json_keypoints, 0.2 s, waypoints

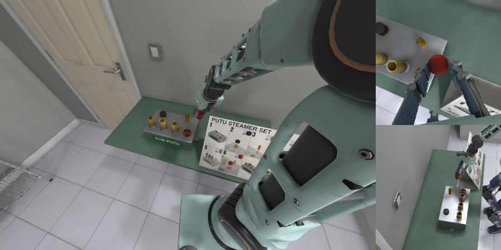R 468 92 249, 39 14 -91, 35 -94 1, 38. Camera -3 138 704, 65 3 -76, 4 -100 0
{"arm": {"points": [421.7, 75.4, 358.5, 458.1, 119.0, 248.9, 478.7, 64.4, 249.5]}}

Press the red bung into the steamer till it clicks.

{"arm": {"points": [402.7, 108.6, 338.7, 436.1, 151.9, 229.2, 457.3, 108.6, 229.2]}}
